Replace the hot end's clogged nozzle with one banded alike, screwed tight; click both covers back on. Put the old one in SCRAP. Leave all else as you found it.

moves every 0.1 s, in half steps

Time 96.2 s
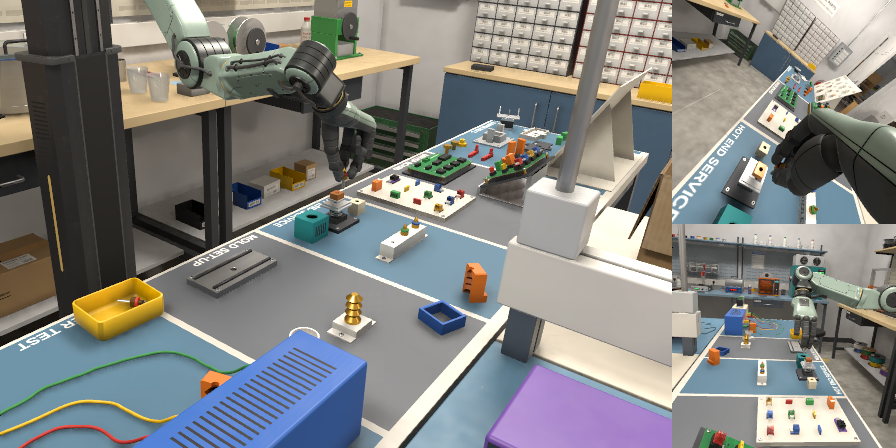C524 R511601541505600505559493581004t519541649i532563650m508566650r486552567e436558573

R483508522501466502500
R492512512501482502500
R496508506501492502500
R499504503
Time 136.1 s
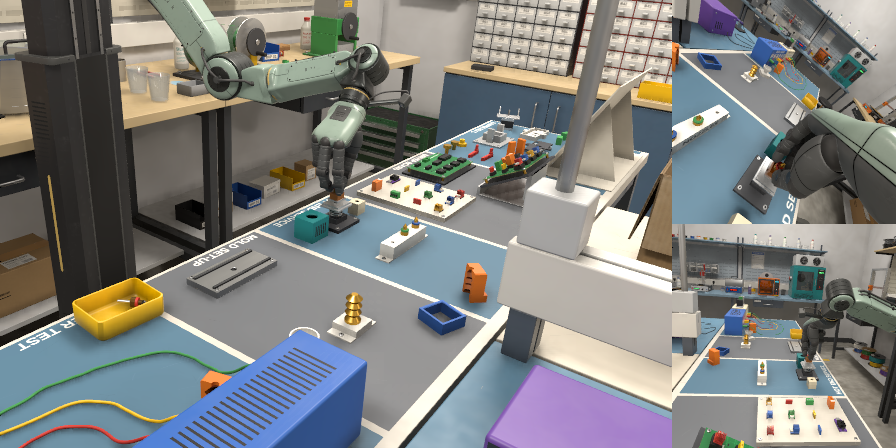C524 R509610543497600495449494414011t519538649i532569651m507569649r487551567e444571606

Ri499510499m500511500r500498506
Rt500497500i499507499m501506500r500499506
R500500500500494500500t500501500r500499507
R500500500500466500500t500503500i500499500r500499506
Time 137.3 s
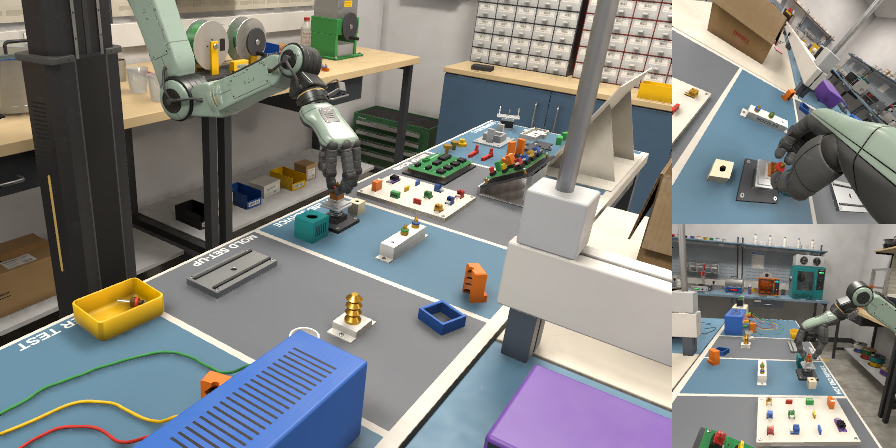C524 R509610543503600495561495421021t519536649i531576650m508577649r487548580e418586610

R499500498501432497500
R500500500501432497500
R500502500500432500500
R499500498500432500500
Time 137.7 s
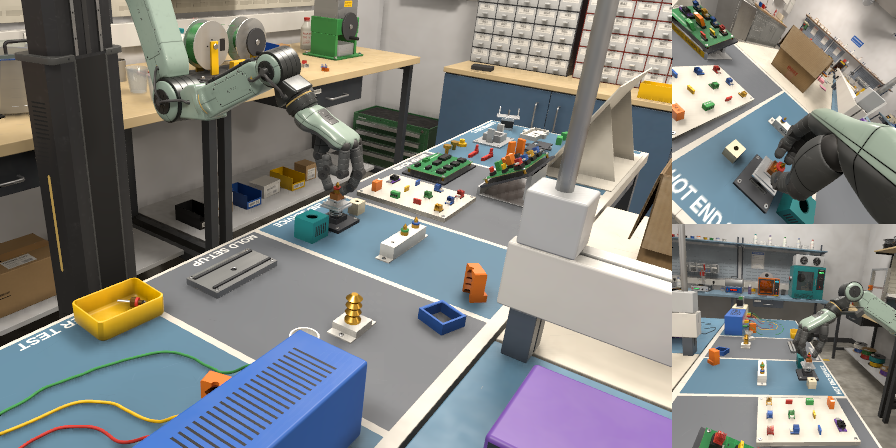C524 R509610543505600497595494468021t519536649i531576650m508577649r487548580e415585603

R499500498502432499500i500501500m500501500
R499500498502430499500t500504500i500497500m500497500
R501500497502426499500t500505500i500496500m500496500
R501500497502422499500
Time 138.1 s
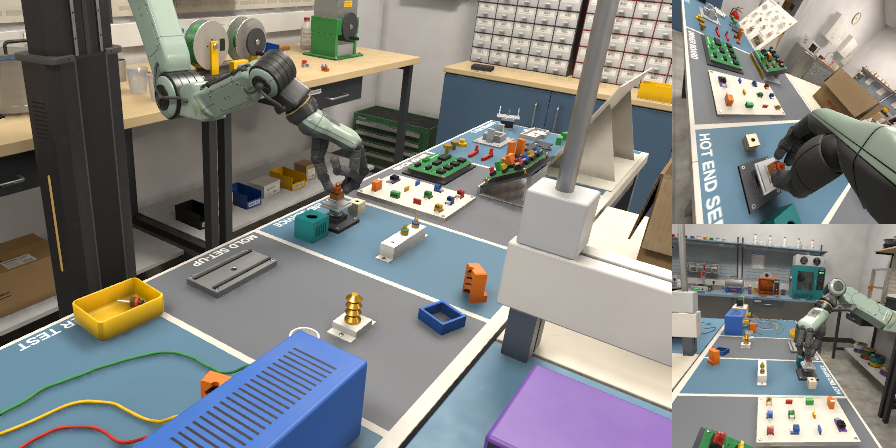C524 R509610543506600500599494516015t520539649i531573650m508574649r487548580e419581595

R499500498503422501500t500504500i500496500m500496500
R499498498503422501500t500499500i500496500m500496500
R502498499503424501500i500496500m500496500
R502498499503430501500i500496500m500496500
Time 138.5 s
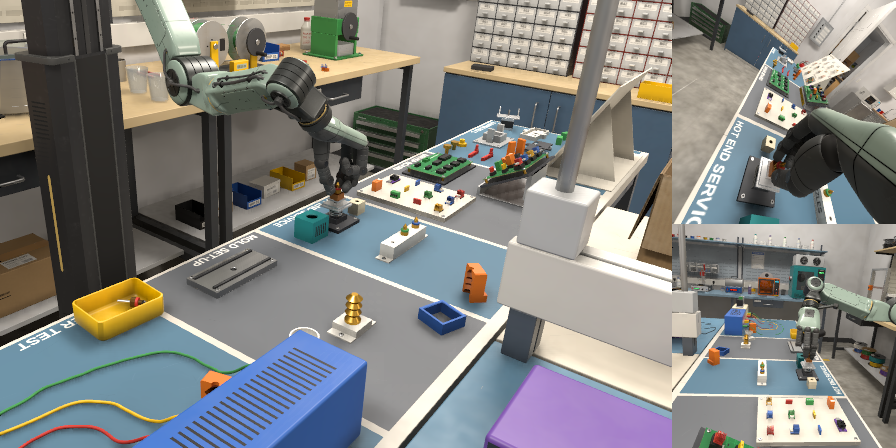C524 R509610543505600504574494567011t520539649i531569650m508569649r487548580e429569581

R500498500503436501500i500501500m500496500
R500498500500442500500i500501500m500496500
R500498500500464500500t500505499i499498499m500499499r500500499
R498498501501492502500t501510497i499494498m499498498r500500497
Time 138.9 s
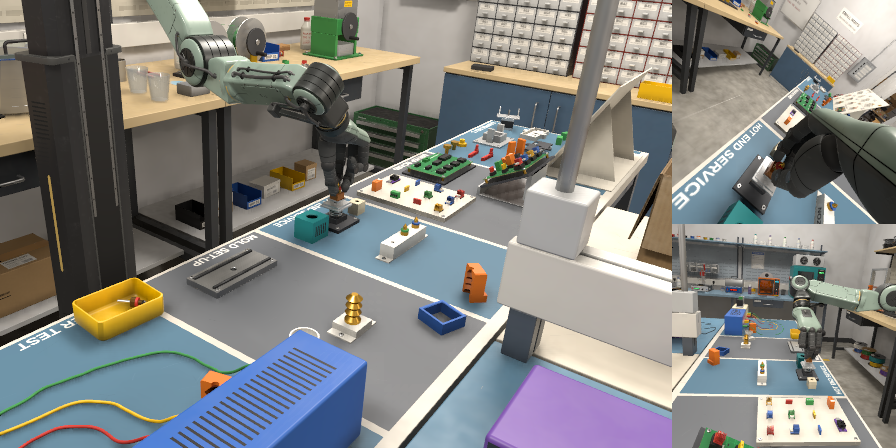C524 R509610543503600506547494588008t520540649i531569650m508567649r487548579e438557573

R498498501500524500500t501513497i499493498m499497498r500500496
R498500501500550500500t501509498i499495499
R499498503500560500500r500500497
R499500503500566500500t502509497i499494498m500496498r500500497
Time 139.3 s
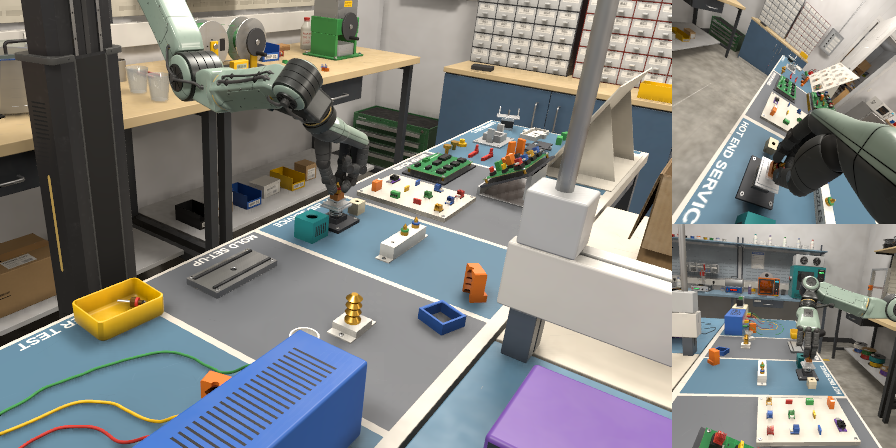C524 R509610543504600504576494565006t518542648i531568650m508567649r487548575e431566578

R499500503500572500500t503511497m500495498r500500497
R499500503500578500500i499494498r500501497
R499500503499578498500t503512496r500501497
R499500503497576499500r500501497
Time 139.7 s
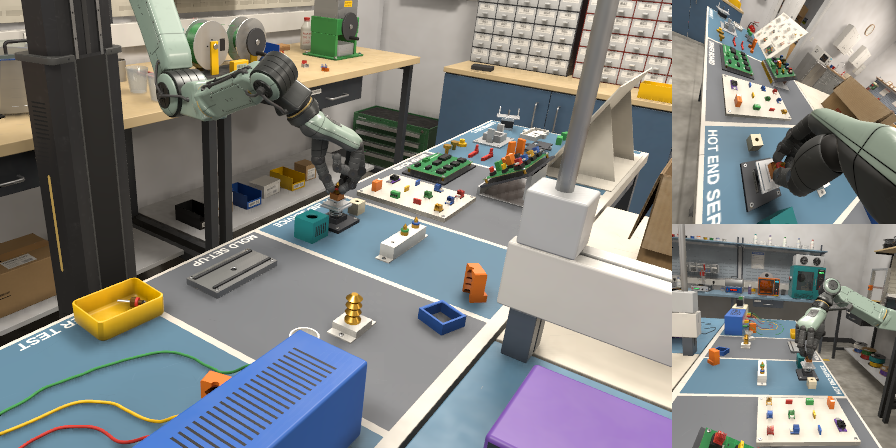C524 R508610543506600501599494513005t519543648i531567650m508566649r487549571e420579591

R501500504498576501500
R503500503500572500500t503511497r500501497
R501500502499570498500
R501500502497568499500
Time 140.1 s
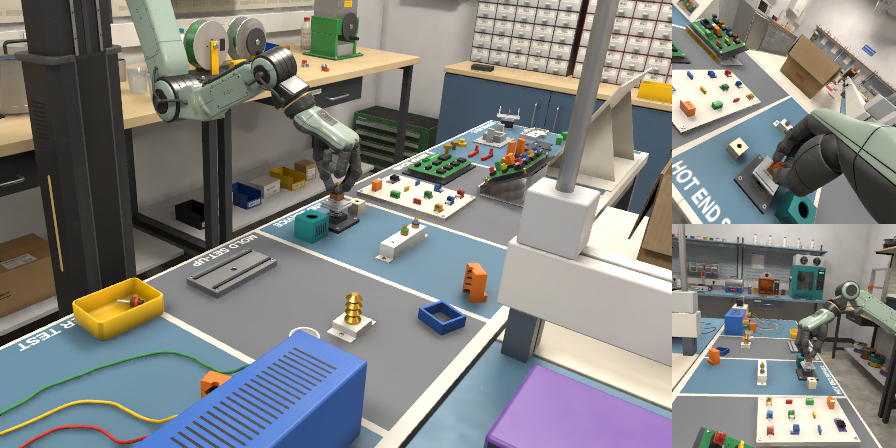C524 R508610543506600498588494454005t519542648i531567650m508566649r487550568e414586605

R503500501498568501500i498494498r500501499
R503500501498566501500
R503500501498566501500
R503500501499568503500
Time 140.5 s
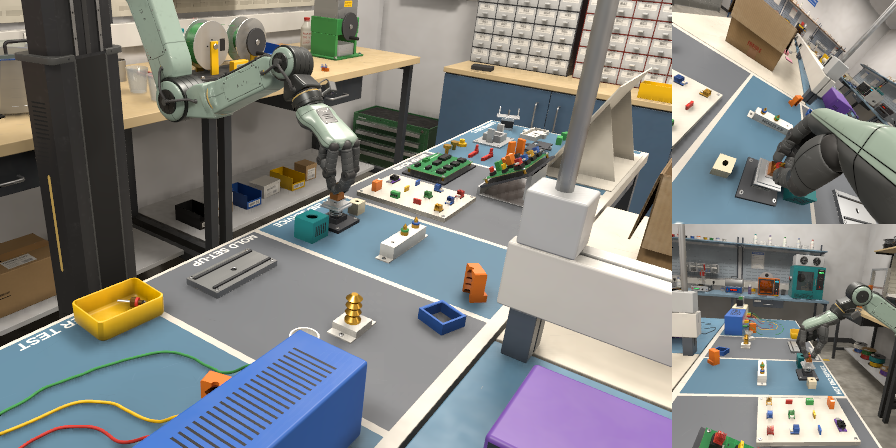C524 R508610543504600496560494420005t519542648i531567650m508566649r487551567e416586609

R503500501499570503500
R502500499499572503500
R504500499499576503500
R504500499499580503500
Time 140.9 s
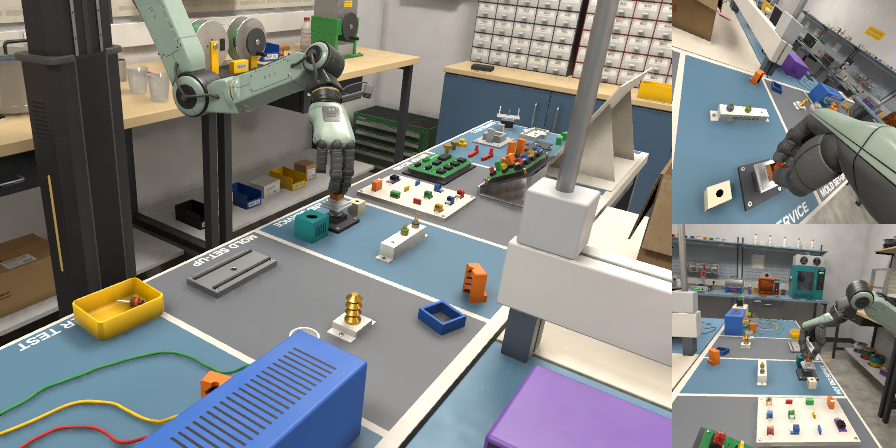C524 R509610544501600494508494400005t519542648i531567650m508566649r487551567e425583611

R502500499501582502500
R502500499501584502500
R502500499499576503500t502508498i499495498m500498499
R502498499499546503500t501502500i500499500m500499500
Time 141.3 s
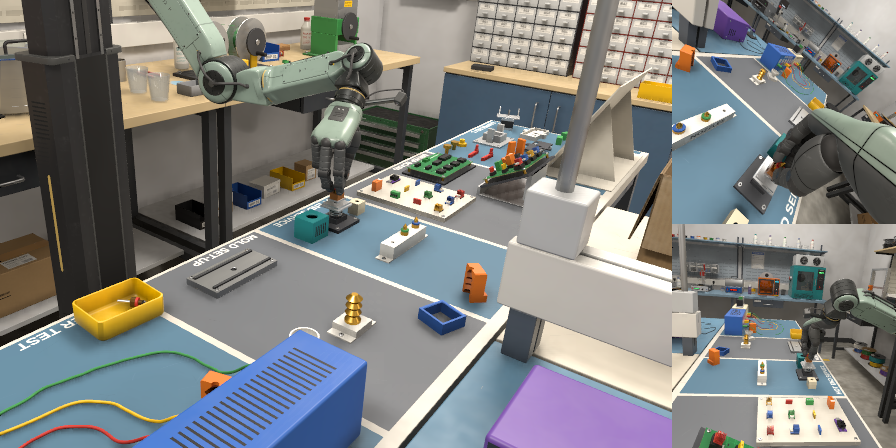C524 R509610544498600494453494412006t518542648i531567650m508566649r487551567e441573607

R501498497501520502500t500499500i500501500m500501500
hold
R500500500t501500500i500502500m500501500
Rt501500500m500501500
Rt501497500i500504500m500504500
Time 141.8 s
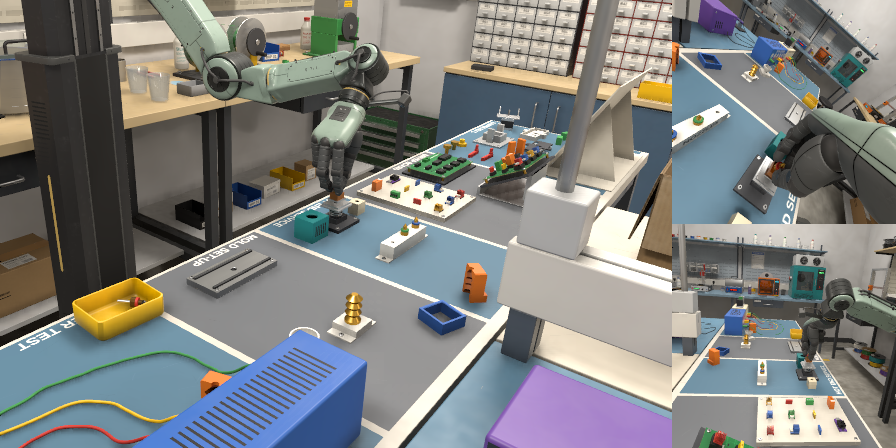C524 R509610543497600495449494414010t518539649i531569650m508568649r487551567e444571606

Rt501494499i500507500m500509500r500498504
Rt501495500m500509501r500497507
Rt500498500m500505501r500498509
R500500500500490500500t500501500r500499507
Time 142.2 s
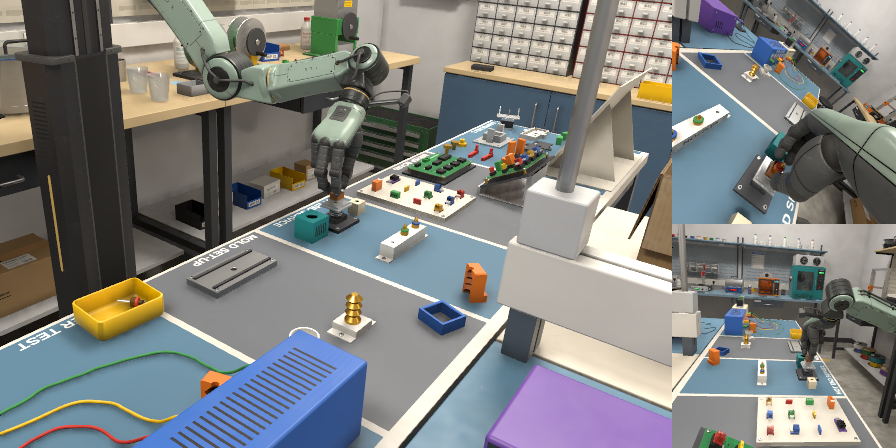C524 R509610543497600495450494414022t519535649i531576650m508576650r487548575e444571606

R500500500500460500500r500500505
R498500501500432500500r500500503
R496500501500422500500r500500502
R496500501499420498500
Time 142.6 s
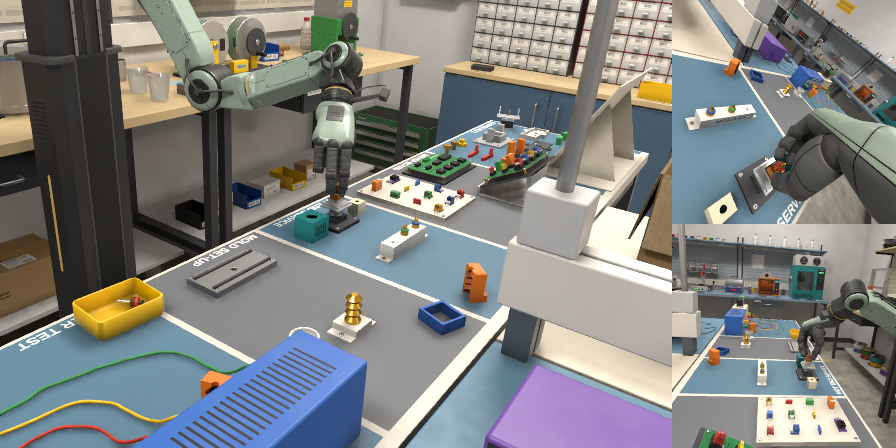C524 R509610544499600495497495400021t519536648i531576650m508576650r487548579e433579609

R497500499499422498500
R499500498499426498500
R499500498499428498500
R498500501499430498500
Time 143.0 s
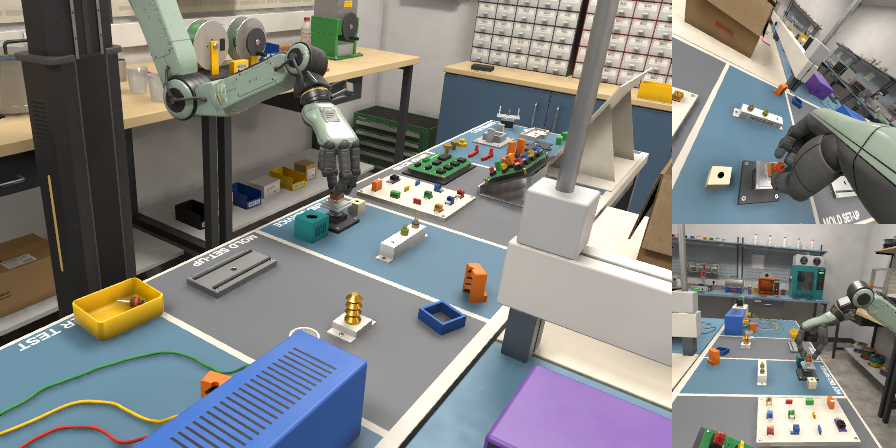C524 R509610543503600495551494414021t519536648i531576650m508576650r487548579e420585610

R498500501499430498500
R499500498502432499500
R499502498502432499500
R499502498502432499500
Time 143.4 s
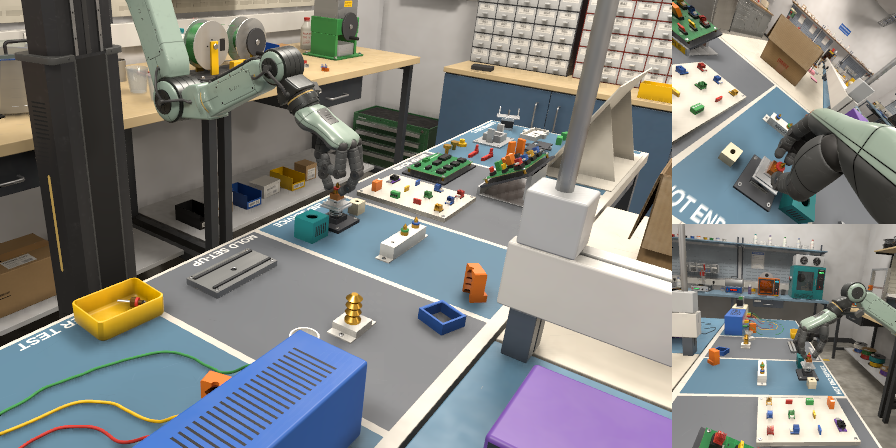C524 R509610543505600497587494452021t519536648i531576650m508576650r487548579e415586606

R499500498502432499500
R499498498502432499500i500499500m500499500
R499500498502430499500t500503501i500495500m500495500
R501500497502426499500t500504501m500495500
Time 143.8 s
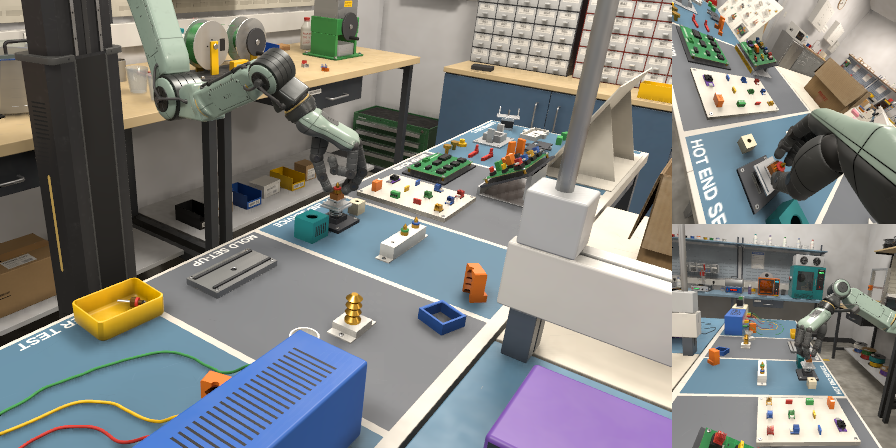C524 R509610543506600499600494502017t519537649i531574650m508573650r487548579e417582597

R501500497502422499500t500504500i500494500m500495500
R501500497502422499500t500506500i500494500m500494500
R499498498503422501500t500506500i500494500m500495500
R500498500503424501500t500501500i500494500m500494500
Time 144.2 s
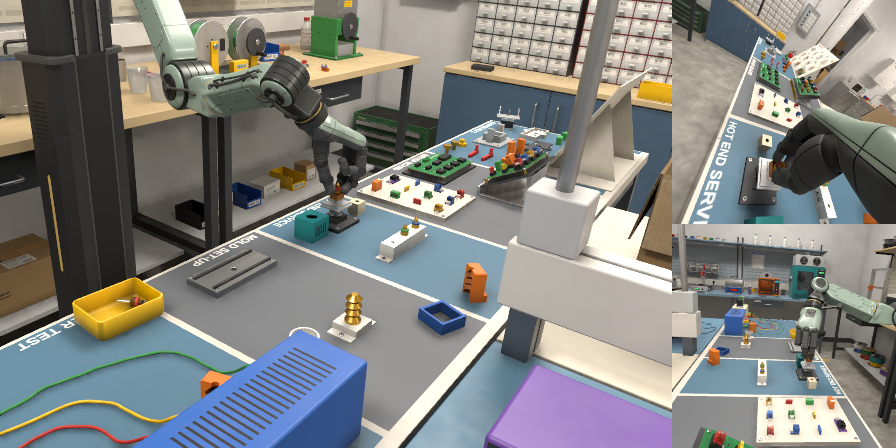C524 R509610543505600503581494558007t520541650i531568651m508568651r487548579e426572584

R500498500503432501500i499499499m500497499
R500498500501438502500t500508497i499496498
R500500500500442500500t501514496i498494497m500497497r500500497
R500498500500466500500t501518495i498491497m500495497r500500496
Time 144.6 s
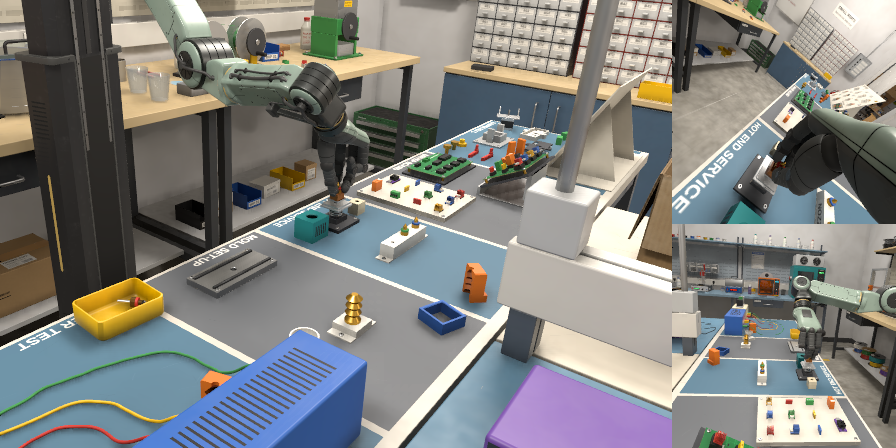C524 R509610543503600505548494588006t520542649i531568650m508566649r487548578e437558574

R499498503500496500500
R499498503500526500500t501516495r500500497
R499498503500550500500r500500497
R499498503500562500500m500494497r500500497
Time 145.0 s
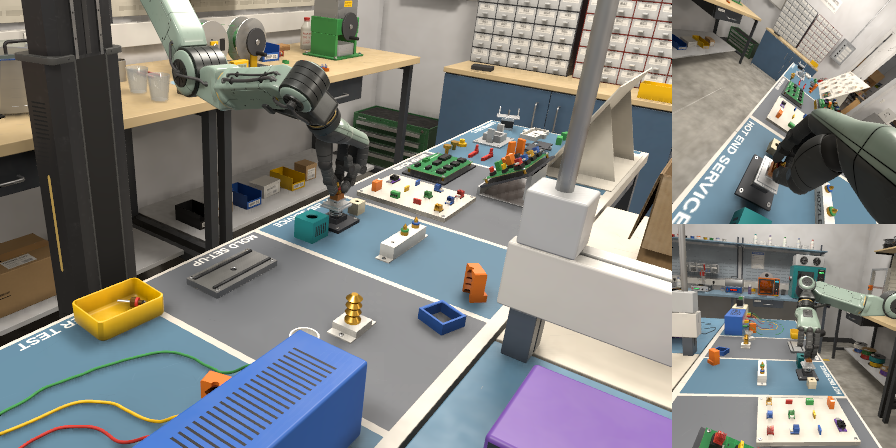C524 R509610543504600504568494573005t519543649i531567650m508567650r487548574e433563576

R499498503500568500500r500501497
R501500502500574500500r500501497
R501500502499578498500
R499498503499578498500r500501497
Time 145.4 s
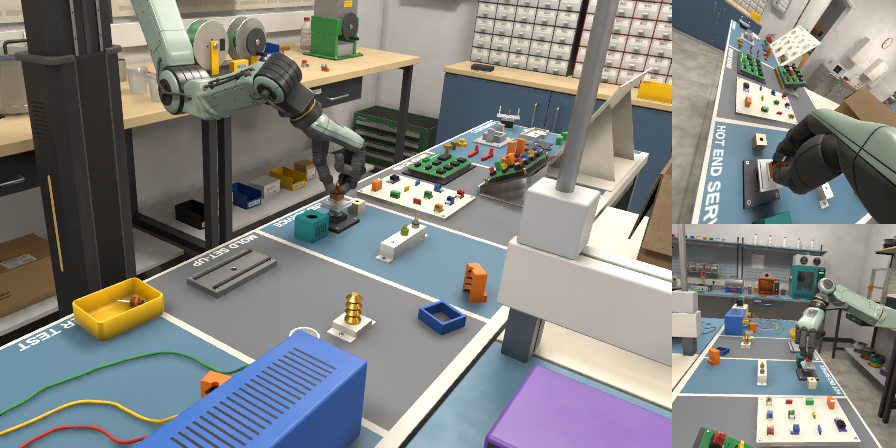C524 R508610543505600502596494526005t519543649i531567650m508567650r487549570e423576588

R501498502500578500500
R503500503500576500500
R501498502497572499500t503515495r500502499
R501498502497570499500
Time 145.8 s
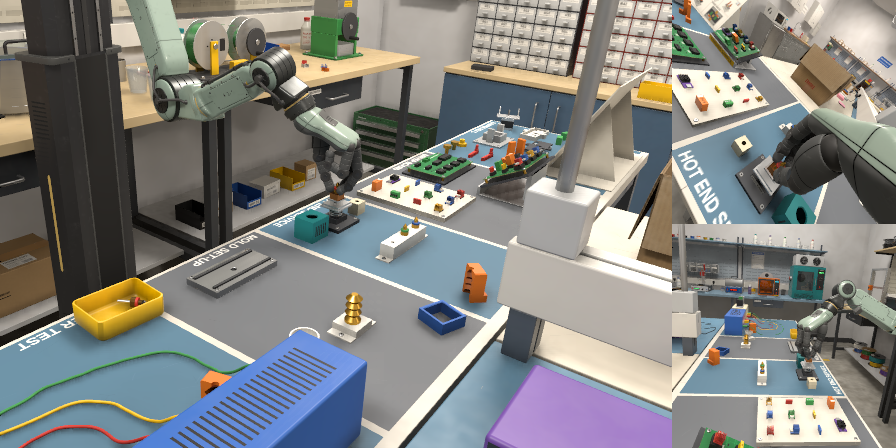C524 R508610543505600499593495465005t518543649i531567650m508567650r487552568e415585603

R503500501497570499500
R503500501497568499500
R502498499500568500500
R502498499500568500500t507516496m499492497
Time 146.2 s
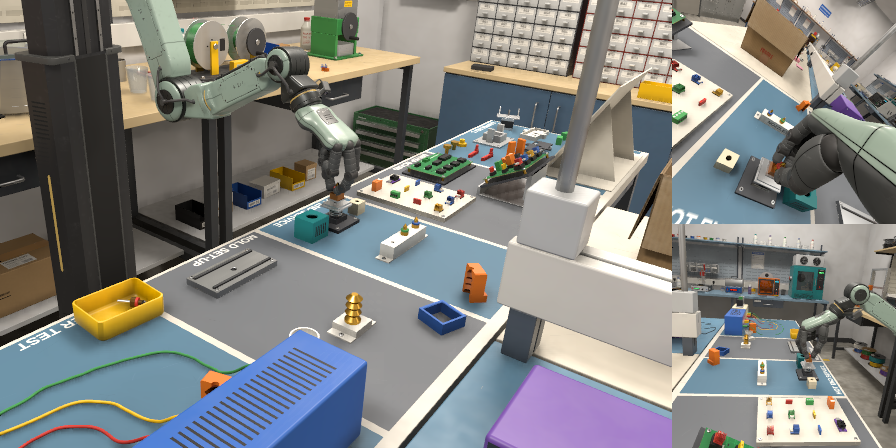C524 R509610544504600497568495427005t516543649i531566650m509568650r487552568e415586608

R502500499498568501500
R502500499498568501500
R502500499498570501500t509516495
R501500497499574503500
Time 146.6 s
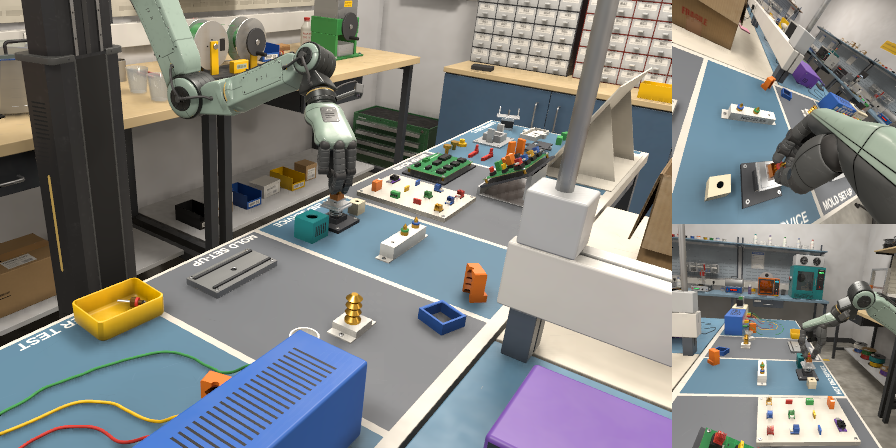C524 R509610544502600494522494403004t516543649i531566650m508567650r487552568e422584611

R502500499501578502500
R501500497501580502500t510516495
R501500497501584502500
R501500497501576502500t506511497i499496499m500495498
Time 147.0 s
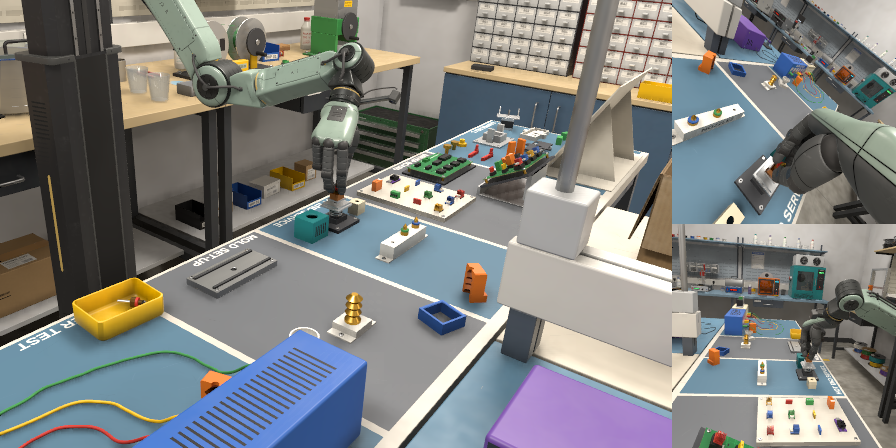C524 R509610544499600494463494407004t521543649i531565650m508567650r487552568e438576608

R499500498501548502500t498503499i500499500m500499499
R497500499501520502500t494500500i500502501m500499500
R496500500501506502500t495500499i500503500m500499499
Rt496500499m500500499
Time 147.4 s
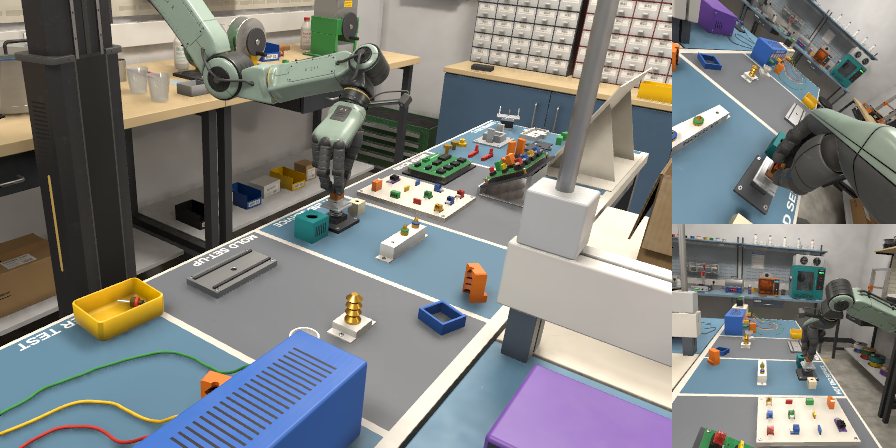C524 R509610543497600495449494414008t517540649i531567650m508568650r487552568e444570606

Ri500502499m500501499
Rt499498499i500504500m500504500
Rt501495499i500509500m500507500r500498504
Rt503494499m500507500r500499506
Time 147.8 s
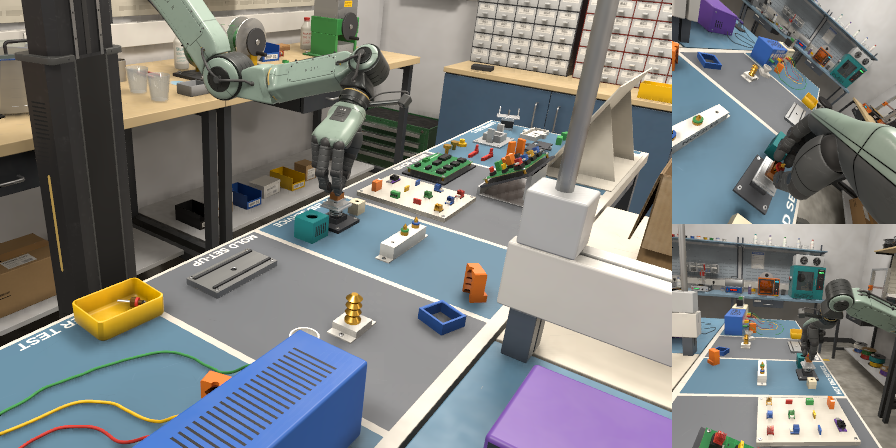C524 R509610543497600495449494414017t516537648i531573650m508573650r487551570e444570606

Rt503497500r500499506
Rr500498506
Rt500494502i499510502m499495496
Rt500478503i497527503m498480479r500498503
